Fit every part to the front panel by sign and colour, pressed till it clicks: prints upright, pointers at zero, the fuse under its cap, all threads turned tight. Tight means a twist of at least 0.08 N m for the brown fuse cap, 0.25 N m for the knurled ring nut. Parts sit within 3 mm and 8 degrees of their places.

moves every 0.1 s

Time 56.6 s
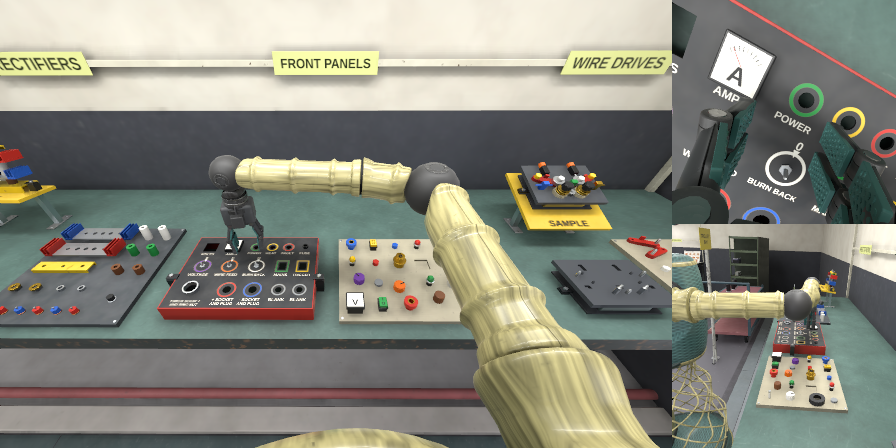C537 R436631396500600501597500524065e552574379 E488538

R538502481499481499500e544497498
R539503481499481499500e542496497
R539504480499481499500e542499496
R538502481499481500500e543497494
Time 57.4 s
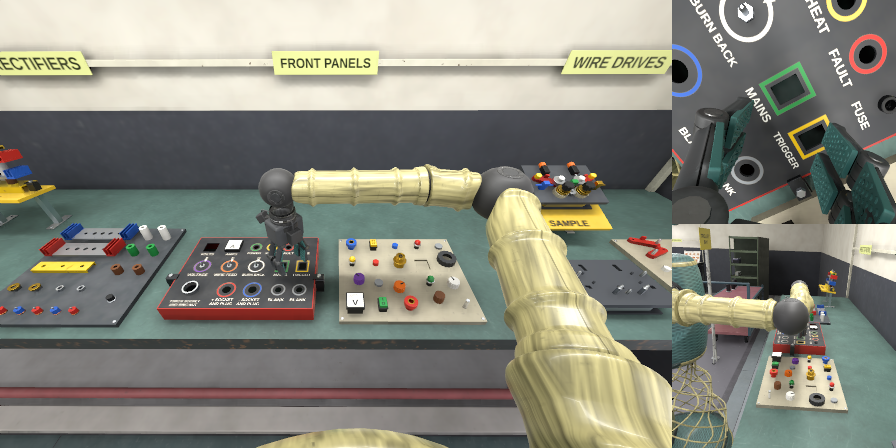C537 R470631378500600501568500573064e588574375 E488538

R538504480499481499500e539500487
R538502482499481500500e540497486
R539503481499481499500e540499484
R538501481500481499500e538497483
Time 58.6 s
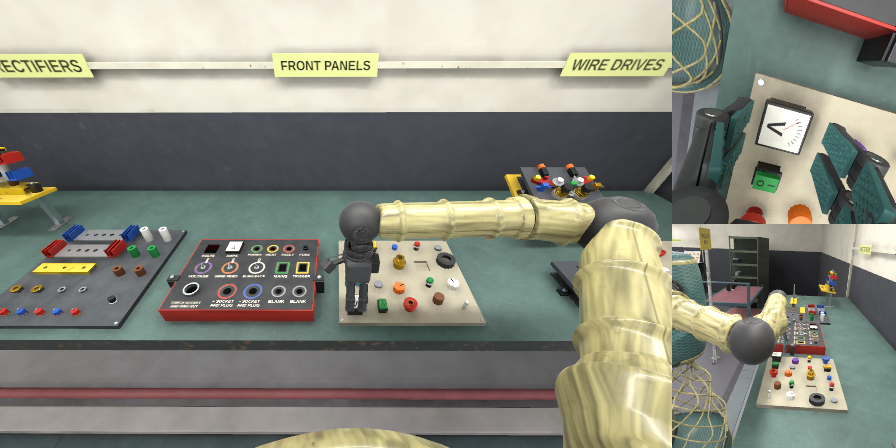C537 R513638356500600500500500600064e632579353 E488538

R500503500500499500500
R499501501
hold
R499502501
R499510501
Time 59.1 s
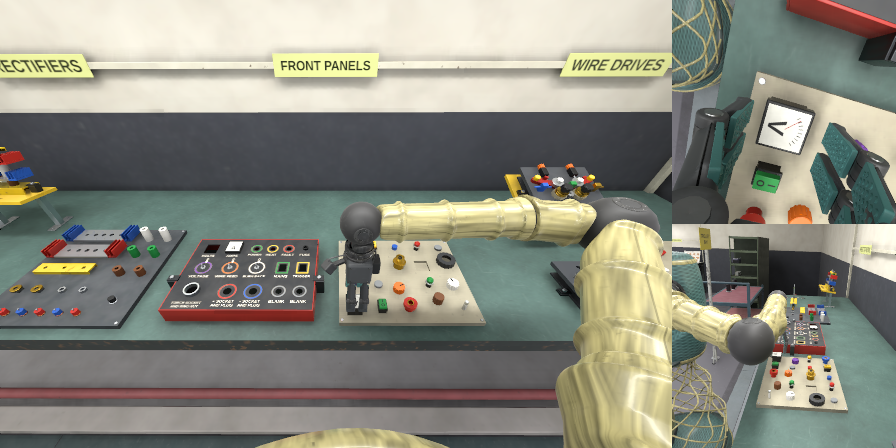C537 R513638356500600500499500600064e633579353 E488538

R499518502
R499516502
R499510501
hold
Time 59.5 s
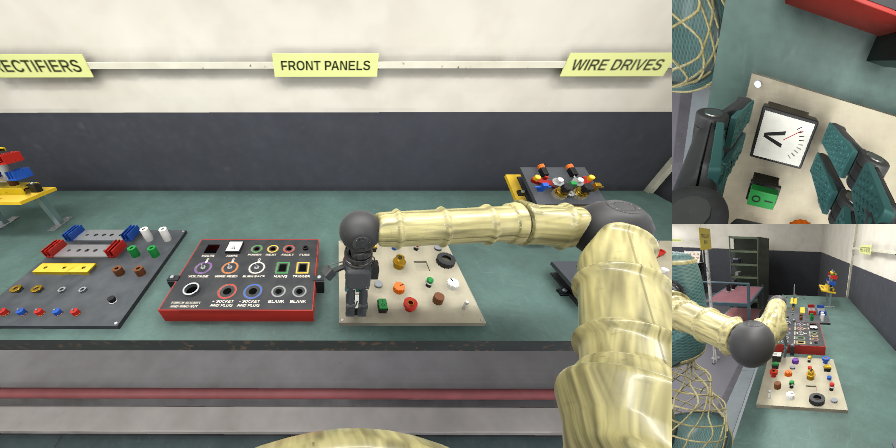C537 R513644356500600500499500600064e632581353 E488538

hold
R500501501500500499460
R500502501500500499460
R499502501499500500460
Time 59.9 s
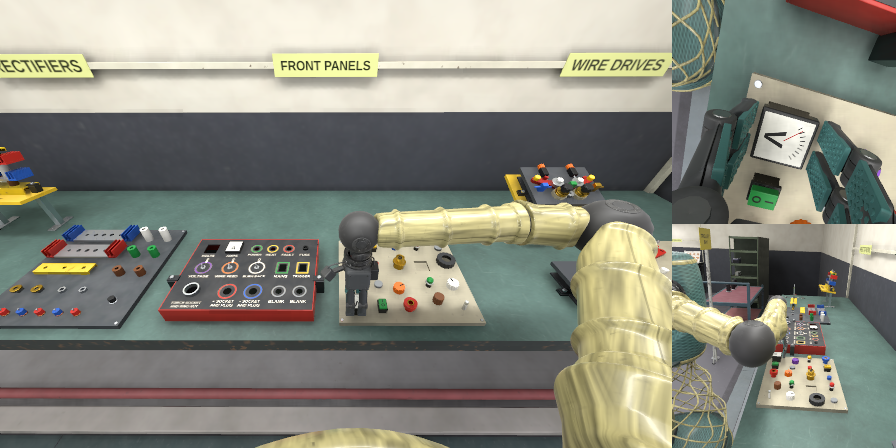C537 R513644356501600501499499600047e632581353 E488538

R499501501499500500460
R500502501500500500490
R499502501500500500490
R499502501500500500490
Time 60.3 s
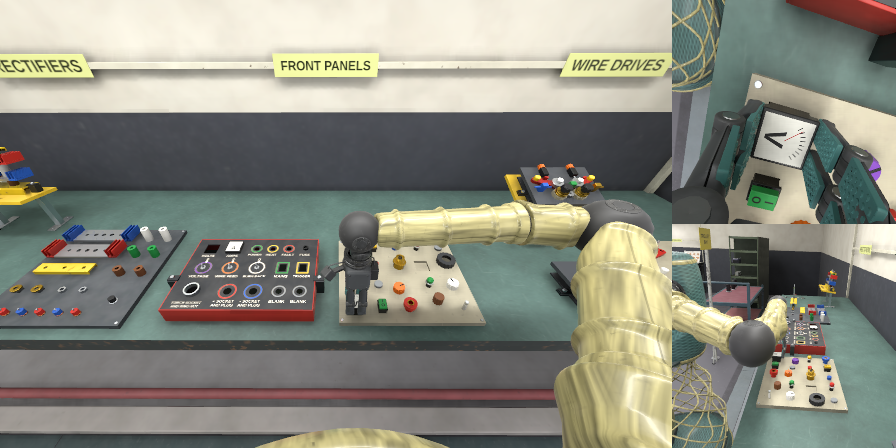C537 R513644356501600500499500600047e632581353 E488538

hold
hold
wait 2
R500494501e502497498
R499485501e502493499
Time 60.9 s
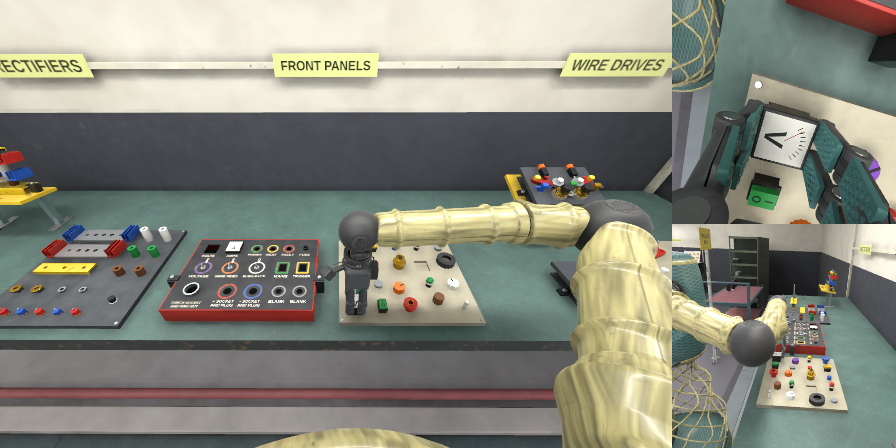C537 R513643356501600500499500600047e632581353 E488538

R493475503e497488503
R486468506e489484508
R473472513e476484517
R462481517e465486523
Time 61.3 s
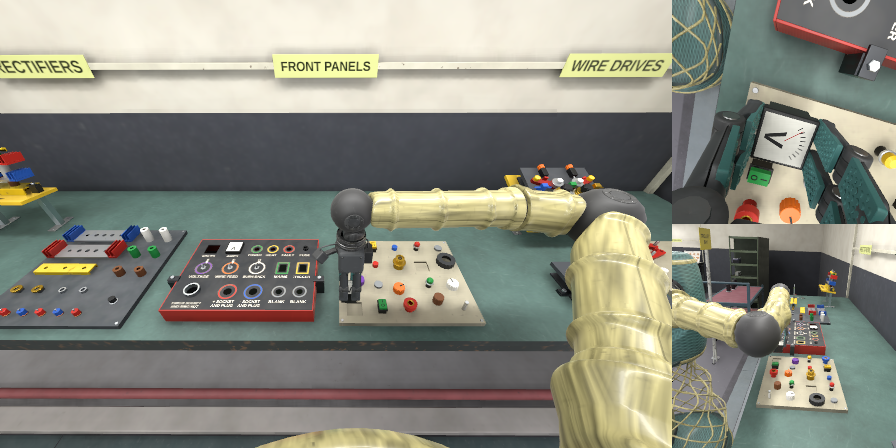C537 R507631359500600500499500600047e626576358 E488538

R455489521e459488525
R453496521e457493524
R453499521e456497522
R453500522e458496519
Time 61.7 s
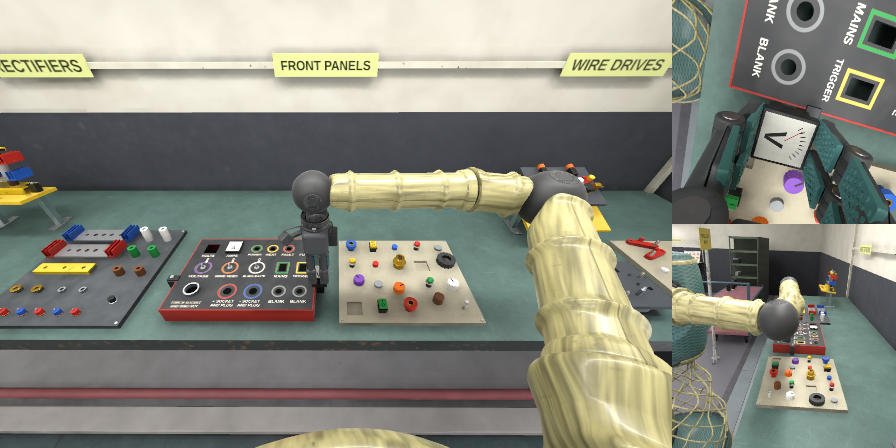C537 R487627367501600500499500600047e606573368 E488538

R453501522e456498517
R453500521e456498515
R453501521e456497513
R453501522e456497511
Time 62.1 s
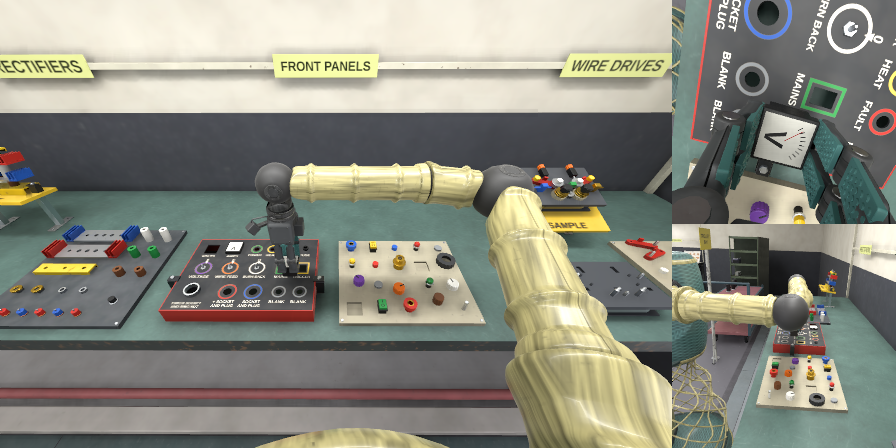C537 R466627376501600500499501600047e585574375 E488538

R453501522e456496509
R453502521e456496507
R453501522e457494505
R453500522e457496503
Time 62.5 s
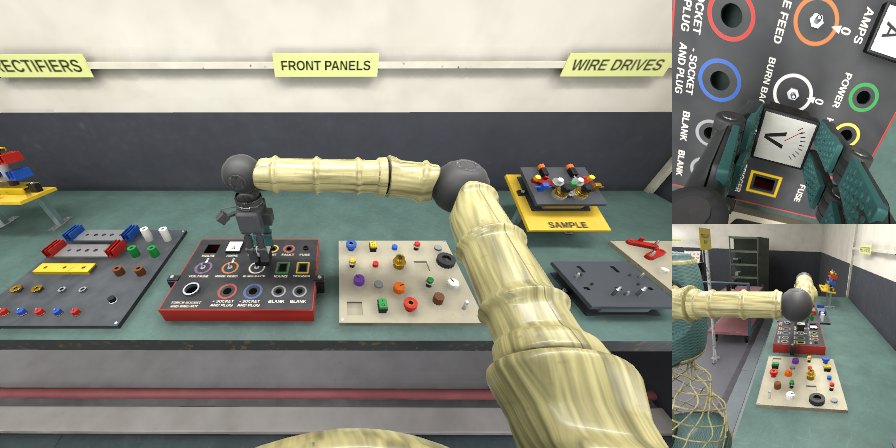C537 R446626385501600499499501600047e564572379 E488538

R453500522e455498502
R453500522e456495500
R452500522e455494498
R453502521e455497496
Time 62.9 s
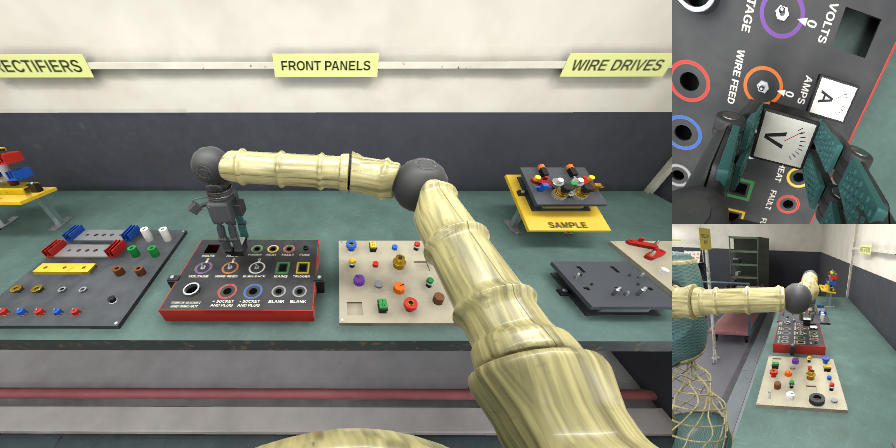C537 R425625394501600499499501600047e543572379 E488538

R453502522e453497494
R454504522e453499492
R459509519e460499491
R467514516e467503492
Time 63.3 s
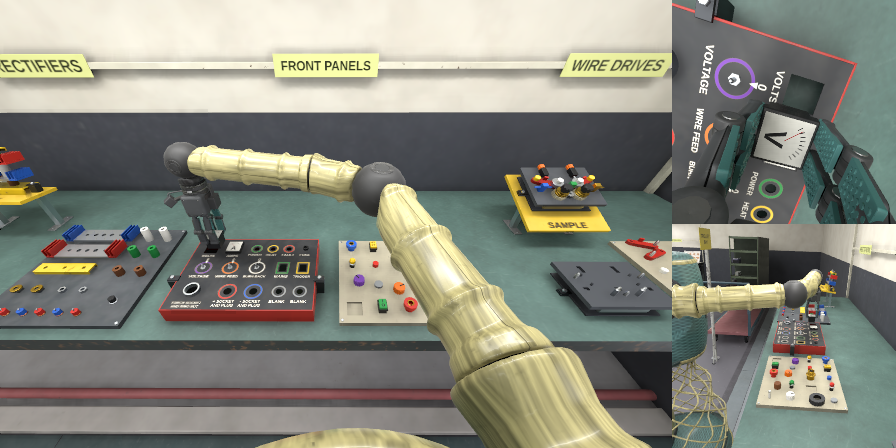C537 R405626402501600499499501600047e521573375 E488538

R480517511
R492517506
R499511503
hold
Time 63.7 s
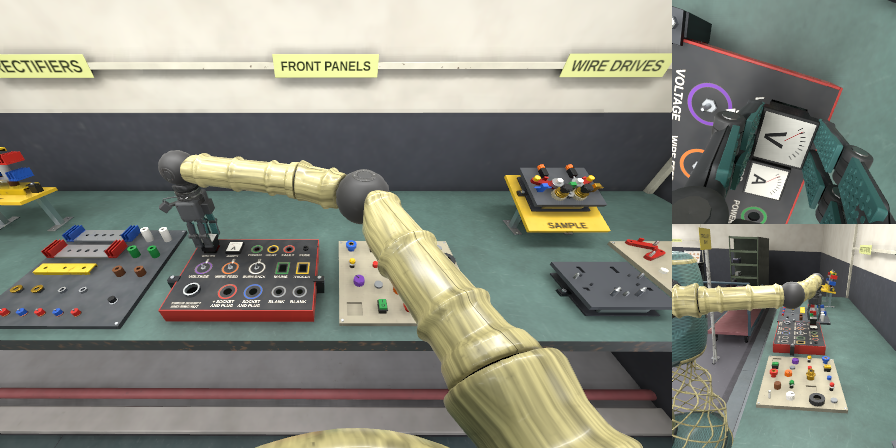C537 R400632405501600500499500600047e514576373 E488538

R500502502
hold
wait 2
R500503501
R500506501
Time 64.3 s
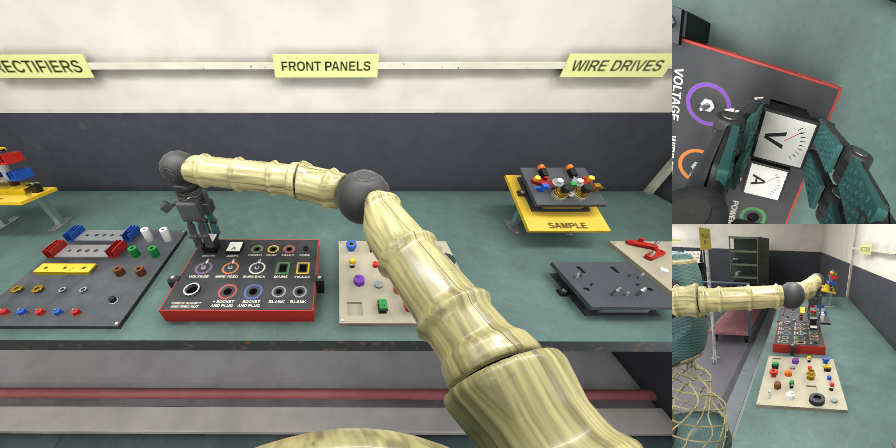C537 R400632405501600500499500600047e515576373 E488538

R500509502
R500511502
R499508501
hold
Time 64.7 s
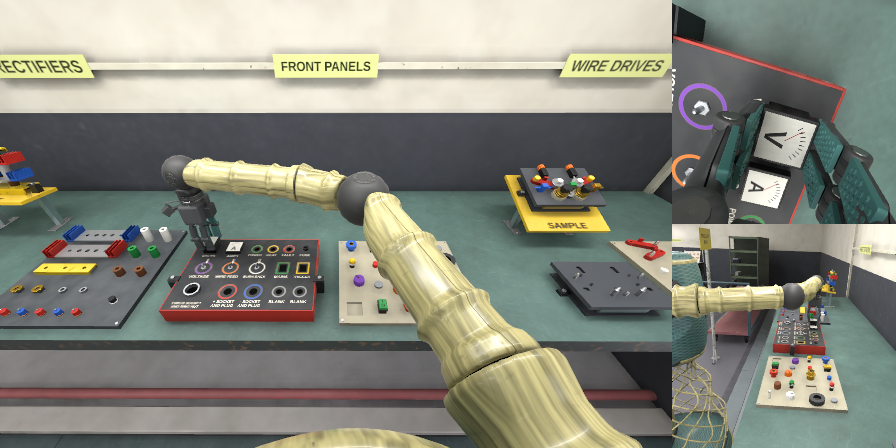C537 R400635405501600500499500600047e515577373 E488538

hold
R500501501
R500502501
R500508501
R500514501e505506502
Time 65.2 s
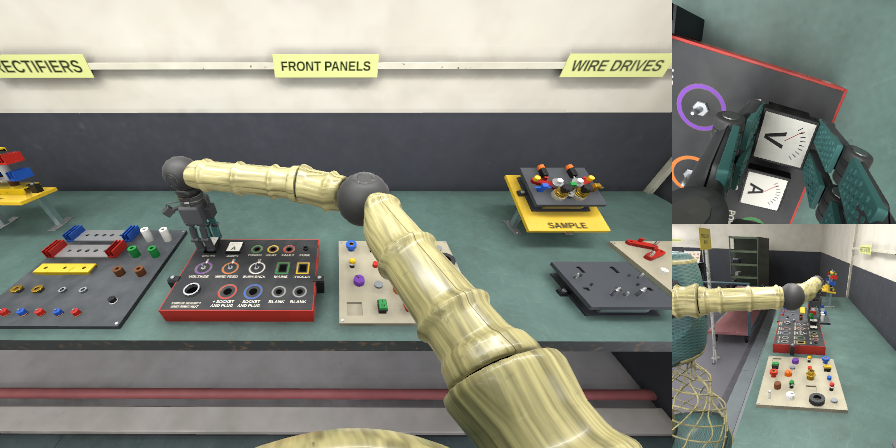C537 R400636405501600500499500600047e515577373 E488538

R500516502
R500517502
R500516501
R500517502
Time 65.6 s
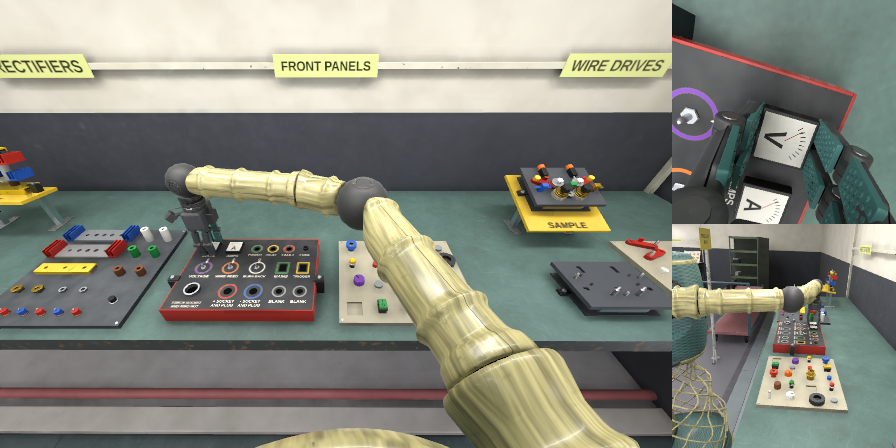C537 R400641405501600500499500600047e514580374 E488538

R500518502
hold
hold
R500511502e507504503
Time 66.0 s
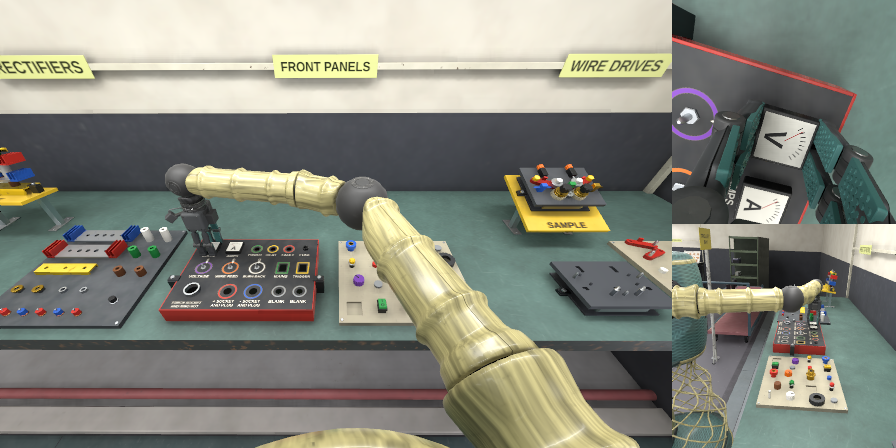C537 R400641406501600500499500600047e514580374 E488538

R500504502
R500502502
R500500502
hold
hold
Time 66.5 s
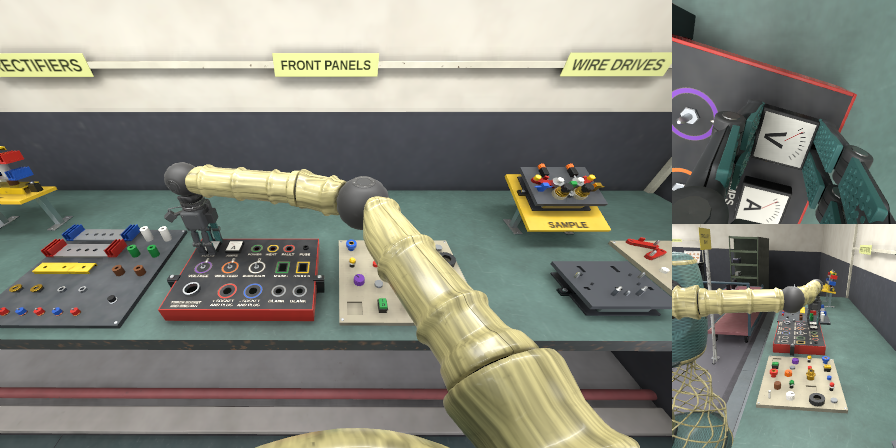C537 R400640405501600500499500600047e515580373 E488538

R500500502500500500510
R500500502500500500509
hold
hold
hold
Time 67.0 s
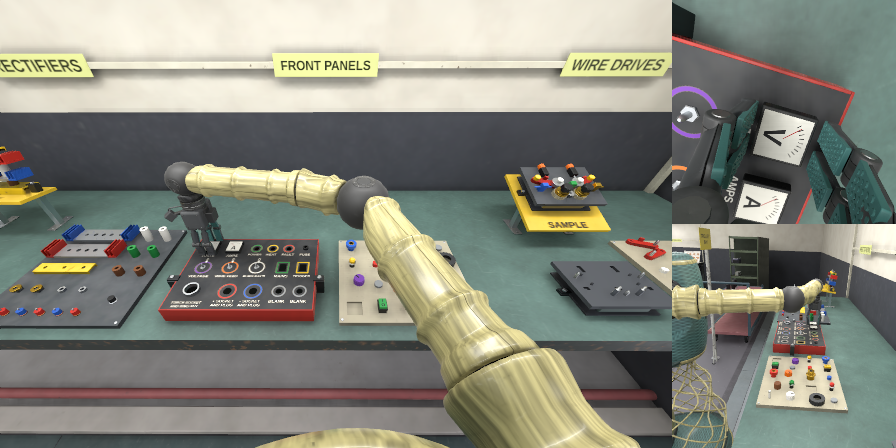C537 R400640405501600500499500600057e515579373 E488538

hold
hold
hold
hold
R501495501
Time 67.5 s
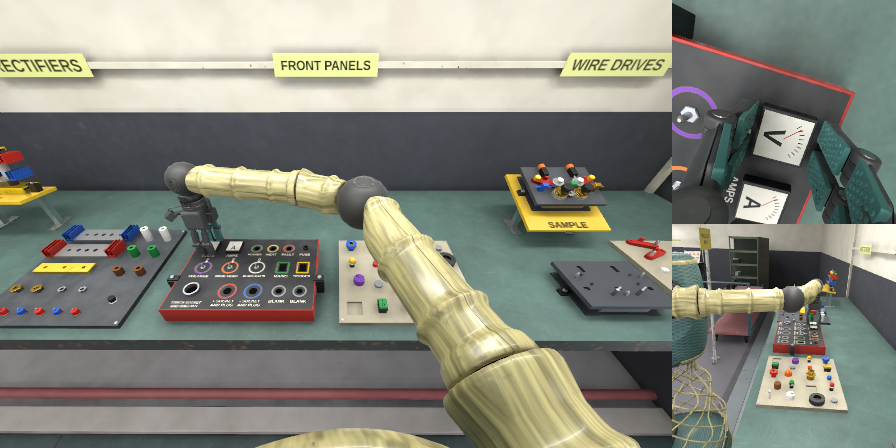C537 R400640405501600500499500600056e515579373 E488538

R506488500
R519486497e527490507
R532489495e539494510
R543494494499500500500e551493510
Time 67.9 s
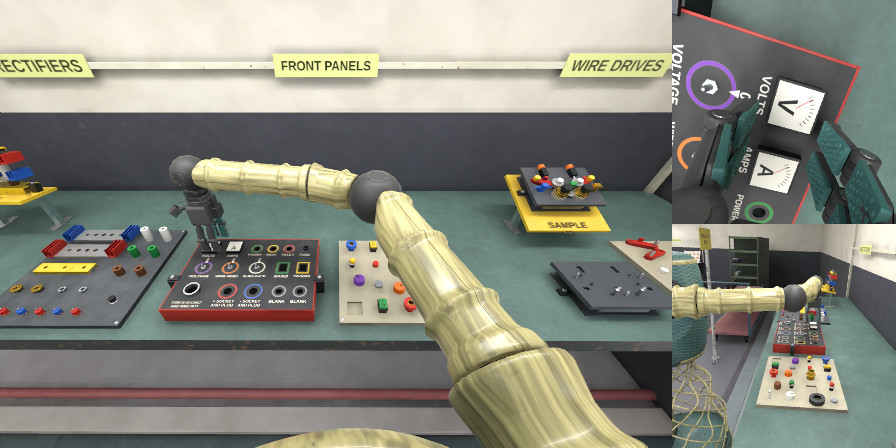C537 R408634404501600501499499600056e524577376 E488538

R549499492499500500480e557494510
R552501492e559495507
R551500492e558494504
R552504491e556499502
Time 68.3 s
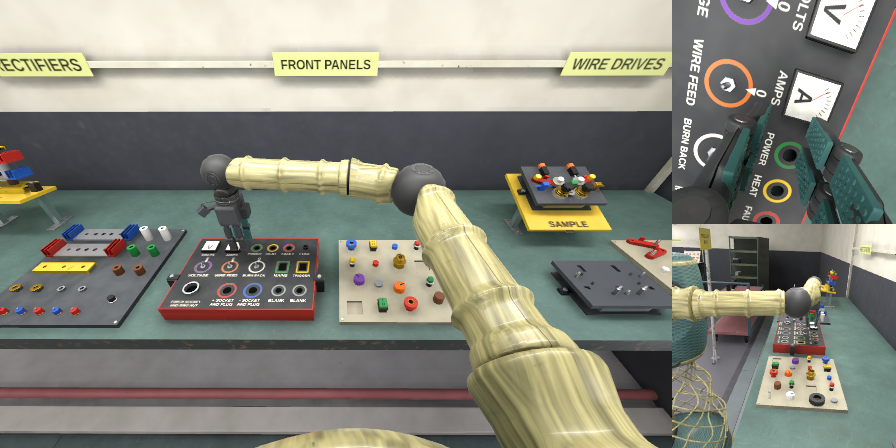C537 R430632400500600501499499600037e548575379 E488538

R552502492e555497499
R552503492e555497497
R552504491e555498494
R551501492e553495492
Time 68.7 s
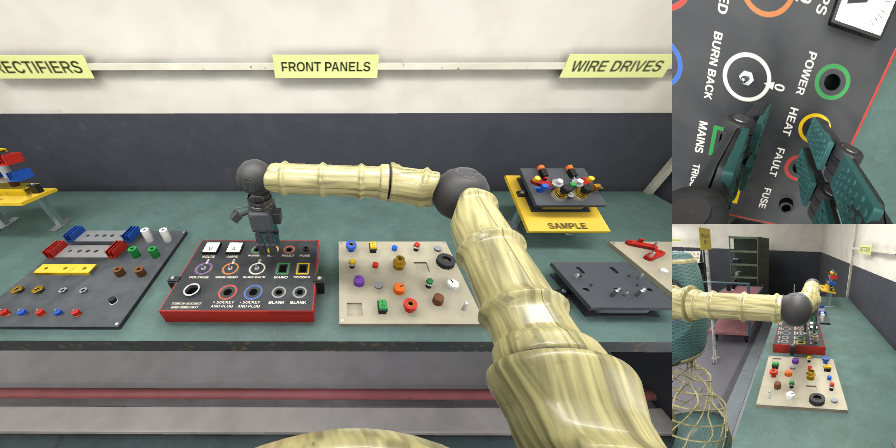C537 R450634396500600501499499600036e571576378 E488538

R552504491e553500490
R552500493e554498487
R552503491e552499485
R552504491e552499482
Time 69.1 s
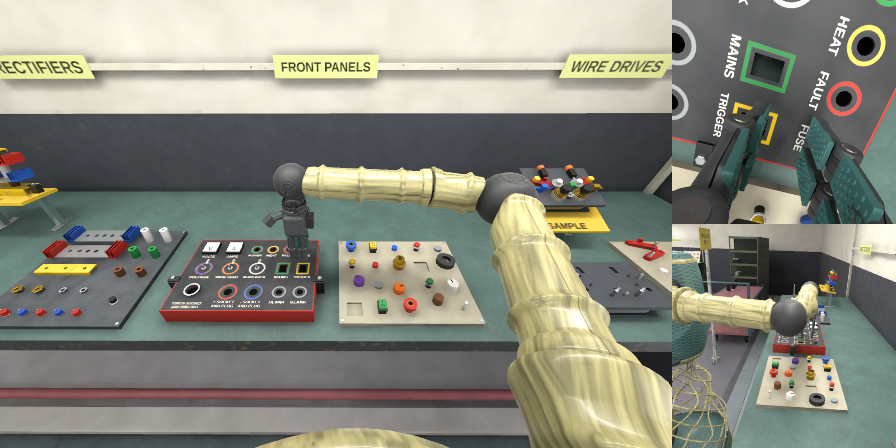C537 R476635392500600501499499600036e594578373 E488538

R551501492e551496480
R551503491e552498477
R551500492e550495475
R551502491e551499472
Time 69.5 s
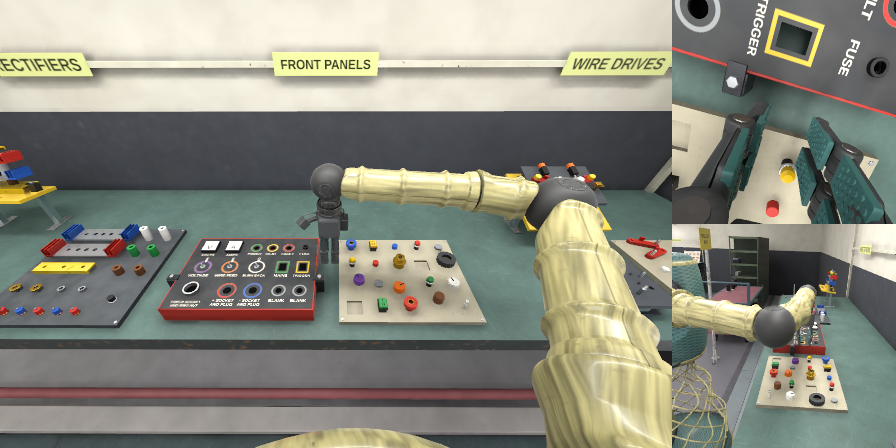C537 R496633389500600501499499600036e616576364 E488538

R551502492e548497470
R551503492
R551502492e546500465
R551501492e546503462
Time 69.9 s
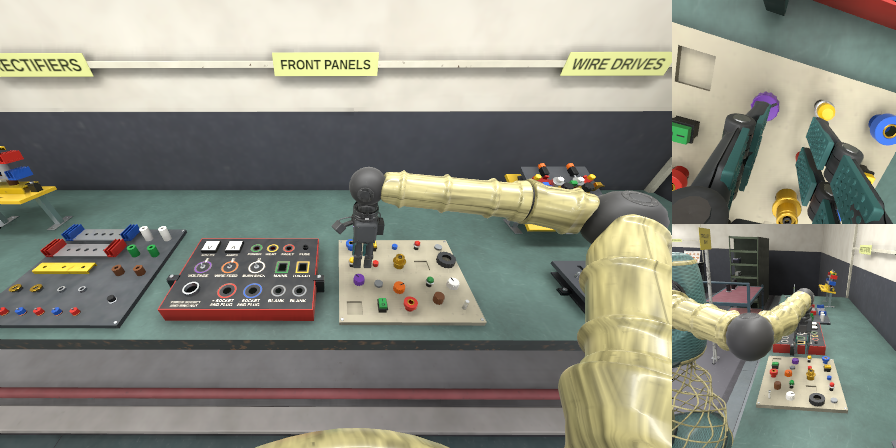C537 R522633384500600501499499600036e636576350 E488538

R551502492
R551502492
R550502492
R550502491e538502454
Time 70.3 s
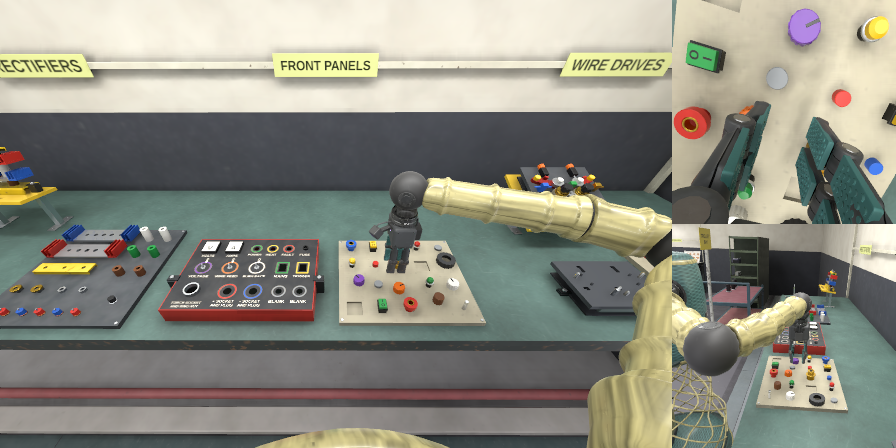C537 R544634380500600500499500600036e654576333 E488538

R550503492e535503452
R545504493e530502456
R537505494
R525507496
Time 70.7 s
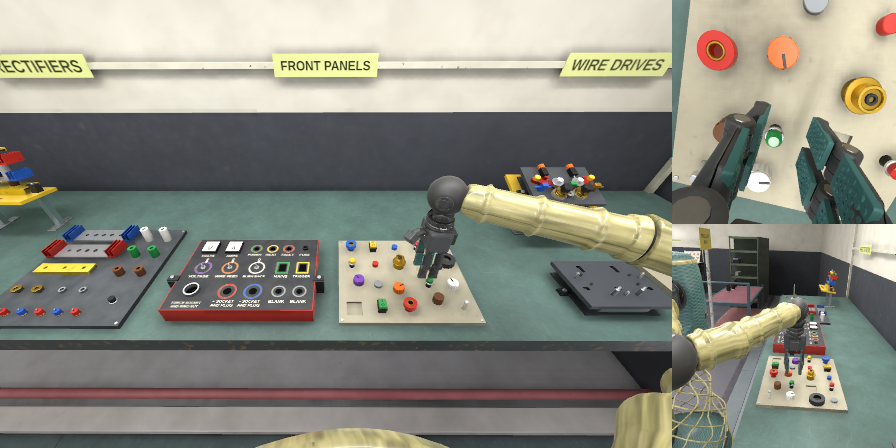C537 R564635377500600500499500600036e666578315 E488538

R513509498
R505507500
hold
hold
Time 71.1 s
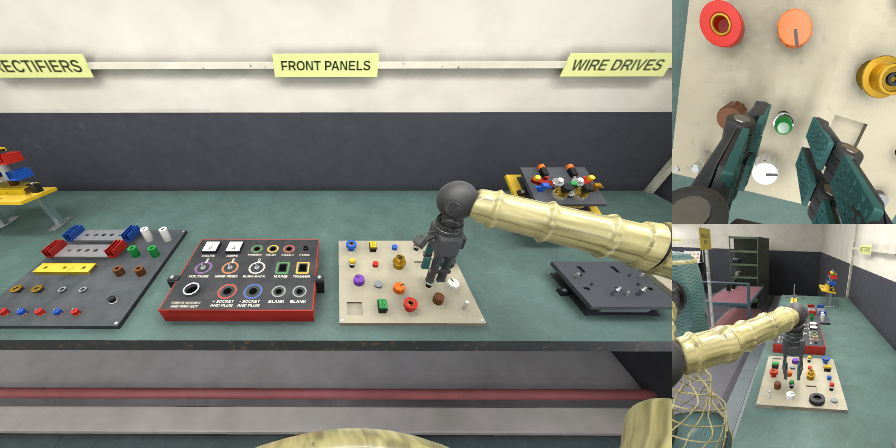C537 R568637376500600500499500600036e668578312 E488538

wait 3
R499501501
hold
hold
R499507501
R499514501
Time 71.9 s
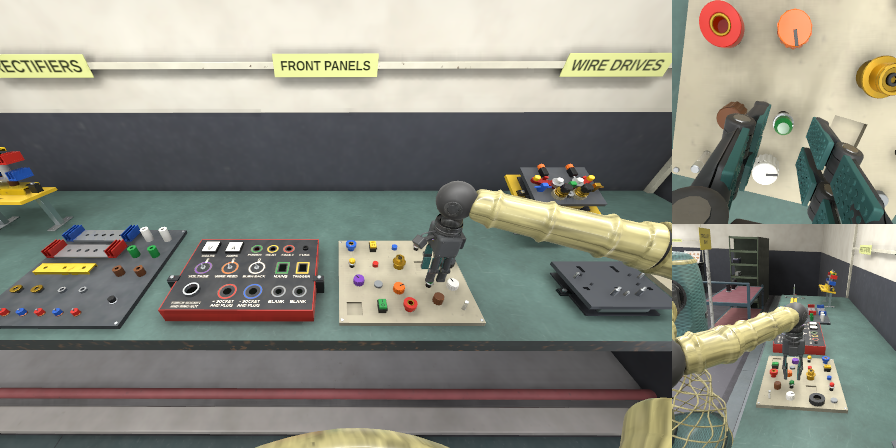C537 R568637376500600500499500600036e668578312 E488538

R499516501
R499515501
R499511501
R499508501
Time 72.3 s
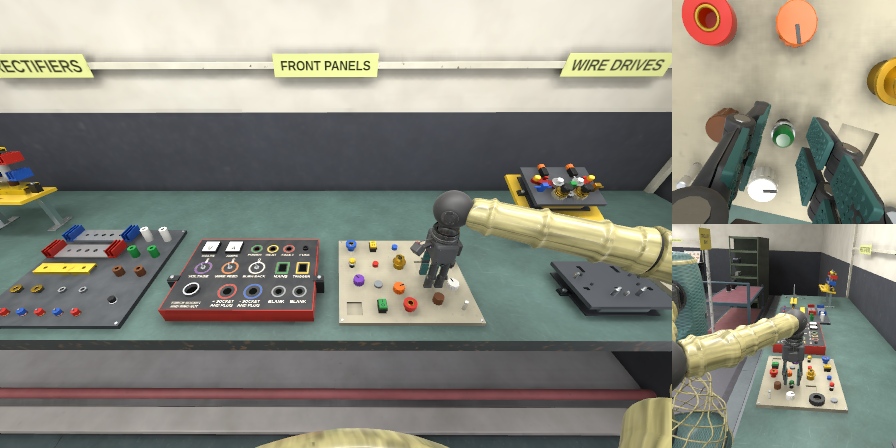C537 R568644376501600500499500600036e668579312 E488538

hold
hold
R499501501500500500464
hold
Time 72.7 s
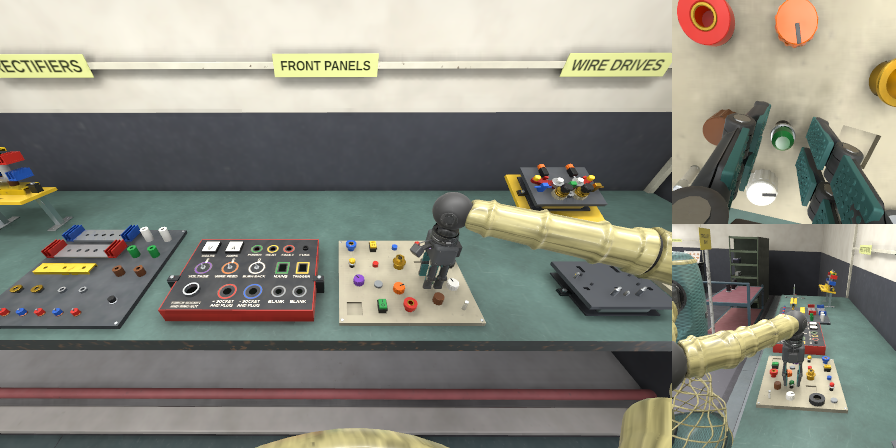C537 R568645376500600500499500600036e668580312 E488538

hold
hold
hold
hold
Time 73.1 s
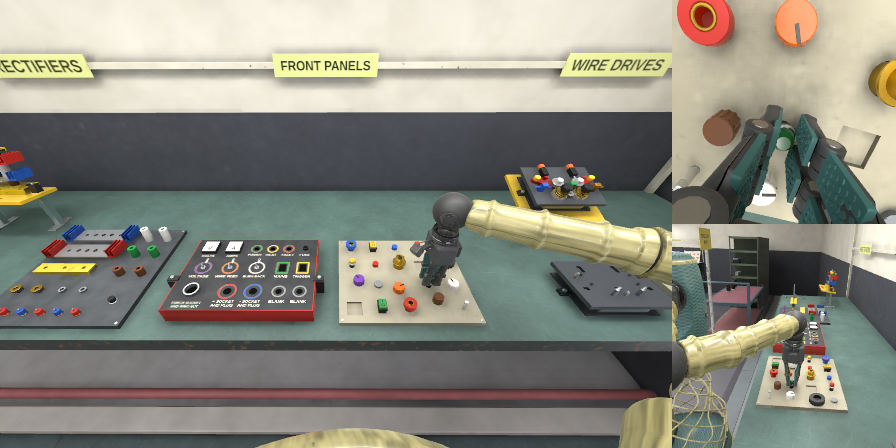C537 R568645376500600500499500600016e668580312 E488538

R499494501
R497486501
R486480503
R473480506
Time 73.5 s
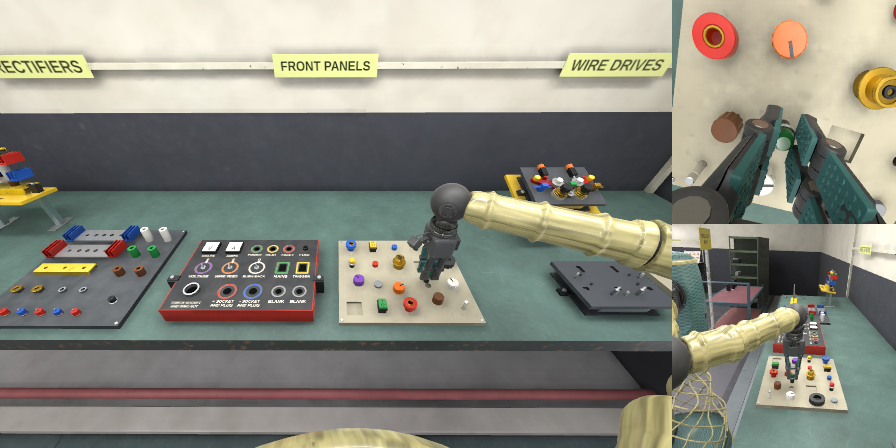C537 R564638377500600500499500600016e666578314 E488538

R460485511e482496531
R451491513e475500539
R448496513
R447498513
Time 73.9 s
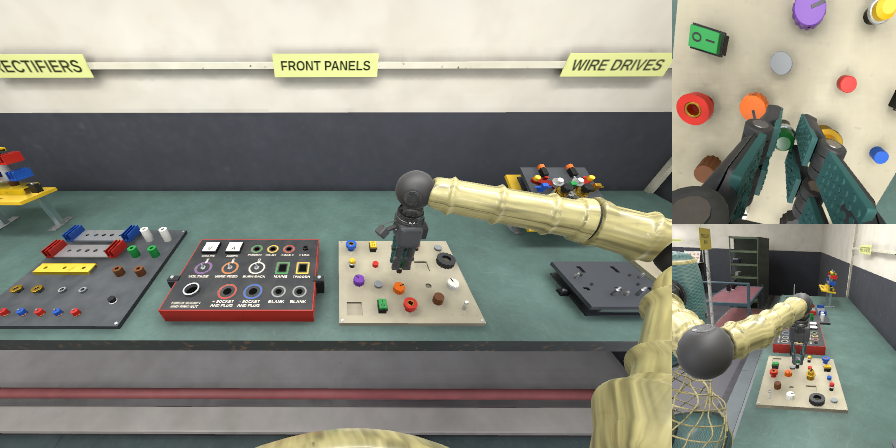C537 R543634381501600500499500600016e654577332 E488538

R447498513
R447498513e464496536
R447498513e463499534
R447498513e462499532
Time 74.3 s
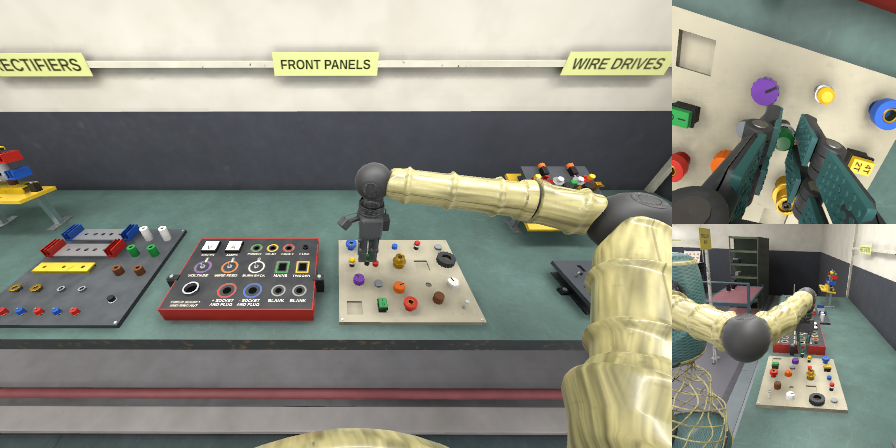C537 R519631387501600500499500600016e635575350 E488538

R447497513e460495530
R447499512e458495528
R447499512e457497526
R448498513e455497524
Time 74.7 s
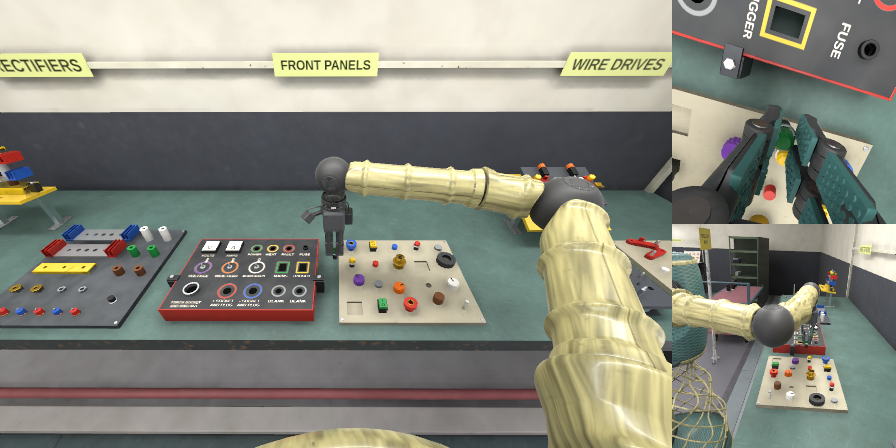C537 R496630392501600500499500600016e615575364 E488538

R448498513e456494521
R447499513e455496519
R447499513e454497517
R448498514e452496515
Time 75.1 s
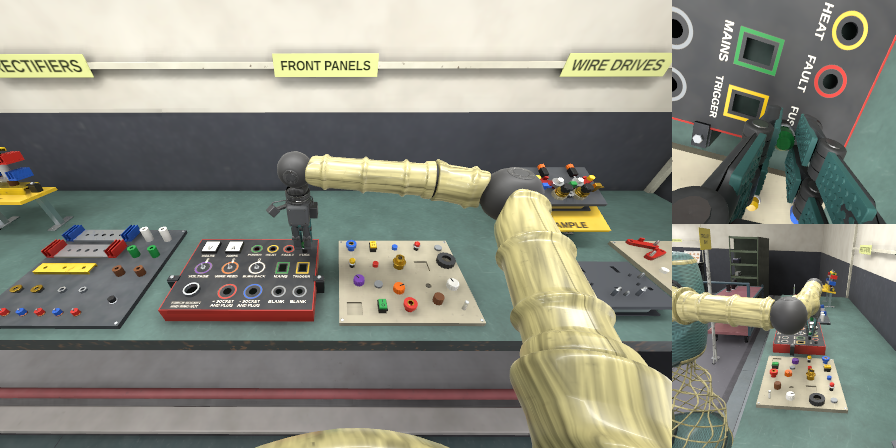C537 R473629397501600499499501600016e592574373 E488538

R448498513e454493512
R448499513e453494510
R448499514e453497508
R448500514e452497506
